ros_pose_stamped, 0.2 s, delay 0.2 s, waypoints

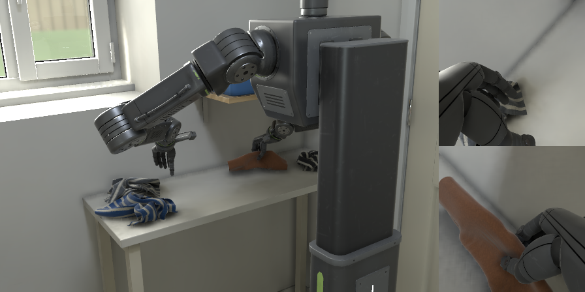R 591 -233 855, 18 3 -98, 98 10 18, 0, tips 13 38 102, 17 49 105, 3 46 104, -11 44 102, -23 45 92. L 510 180 923, 5 -8 -100, -97 25 -7, 49, tips 12 -8 104, 18 -71 105, 3 -70 105, -10 -71 102, -23 -73 92. Base. Camera -798 792 1420, 82 -50 -29, -53 -85 -3
right_pose: {position: {x: 0.5907, y: -0.2327, z: 0.8549}, orientation: {x: 0.667, y: 0.740, z: 0.069, w: 0.058}}
right_gripper: {position: 0.0000}
right_thumb: {thumb_x: 0.0129, thumb_y: 0.0378, thumb_z: 0.1021}
right_index: {index_x: 0.0173, index_y: 0.0486, index_z: 0.1052}
right_middle: {middle_x: 0.0030, middle_y: 0.0465, middle_z: 0.1041}
right_ring: {ring_x: -0.0108, ring_y: 0.0435, ring_z: 0.1023}
right_little: {little_x: -0.0235, little_y: 0.0450, little_z: 0.0920}
left_pose: {position: {x: 0.5102, y: 0.1803, z: 0.9225}, orientation: {x: 0.611, y: -0.790, z: 0.046, w: 0.005}}
left_gripper: {position: 0.0495}
left_thumb: {thumb_x: 0.0121, thumb_y: -0.0084, thumb_z: 0.1041}
left_index: {index_x: 0.0178, index_y: -0.0706, index_z: 0.1054}
left_middle: {middle_x: 0.0032, middle_y: -0.0704, middle_z: 0.1053}
left_ring: {ring_x: -0.0104, ring_y: -0.0707, ring_z: 0.1019}
left_little: {little_x: -0.0231, little_y: -0.0728, little_z: 0.0917}
base: {forward: 0.0000, left: 0.0000, turn_left: 0.000}

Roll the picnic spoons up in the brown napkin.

right_pose: {position: {x: 0.6092, y: -0.2460, z: 0.8483}, orientation: {x: 0.671, y: 0.737, z: 0.062, w: 0.051}}
right_thumb: {thumb_x: 0.0152, thumb_y: 0.0509, thumb_z: 0.0960}
right_index: {index_x: 0.0168, index_y: 0.0377, index_z: 0.1011}
right_middle: {middle_x: 0.0035, middle_y: 0.0434, middle_z: 0.1030}
right_ring: {ring_x: -0.0108, ring_y: 0.0432, ring_z: 0.1021}
right_little: {little_x: -0.0233, little_y: 0.0457, little_z: 0.0919}
left_pose: {position: {x: 0.5100, y: 0.1810, z: 0.9224}, orientation: {x: 0.612, y: -0.789, z: 0.046, w: 0.005}}
left_gripper: {position: 0.0498}
left_thumb: {thumb_x: 0.0123, thumb_y: -0.0087, thumb_z: 0.1041}
left_index: {index_x: 0.0177, index_y: -0.0692, index_z: 0.1054}
left_middle: {middle_x: 0.0033, middle_y: -0.0699, middle_z: 0.1054}
left_ring: {ring_x: -0.0103, ring_y: -0.0702, ring_z: 0.1019}
left_little: {little_x: -0.0235, little_y: -0.0725, little_z: 0.0917}
base: {forward: -0.0003, left: 0.0002, turn_left: 0.000}
